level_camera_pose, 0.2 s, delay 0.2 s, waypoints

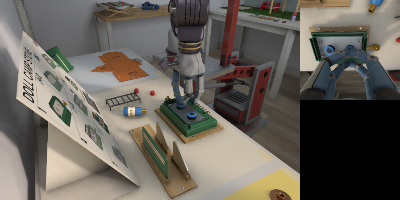R 98 336 566, 0 100 1, -44 -1 90, 0, tips 18 -7 147, 18 7 148, -18 7 147, -18 -7 147. Base. Camera 393, -2 51 86, 100 4 0
R524584391500600501456499590000t500500500i500500500m500500500r500500500 B500500500

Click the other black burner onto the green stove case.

R524587391t500515492i500477487m500477487r500522487 B500501500
